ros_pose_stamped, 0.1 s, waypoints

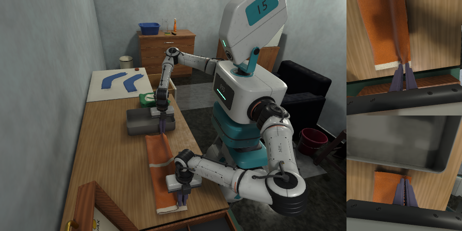R 405 -168 831, 0 0 -100, -100 -5 0, 3. L 388 301 831, 0 0 -100, -100 -5 0, 8. Base. Camera 522 726 1592, -16 -80 -58, -98 18 2
right_pose: {position: {x: 0.4046, y: -0.1682, z: 0.8314}, orientation: {x: -0.725, y: 0.689, z: -0.002, w: 0.002}}
right_gripper: {position: 0.0031}
left_pose: {position: {x: 0.3882, y: 0.3007, z: 0.8315}, orientation: {x: -0.725, y: 0.689, z: 0.000, w: 0.000}}
left_gripper: {position: 0.0077}
base: {forward: 0.0000, left: 0.0000, turn_left: 0.000}

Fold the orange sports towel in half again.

right_pose: {position: {x: 0.4000, y: -0.1686, z: 0.8218}, orientation: {x: -0.725, y: 0.689, z: 0.001, w: -0.003}}
right_gripper: {position: 0.0014}
left_pose: {position: {x: 0.3849, y: 0.3008, z: 0.8211}, orientation: {x: -0.725, y: 0.688, z: -0.001, w: 0.003}}
left_gripper: {position: 0.0053}
base: {forward: -0.0001, left: 0.0000, turn_left: 0.000}
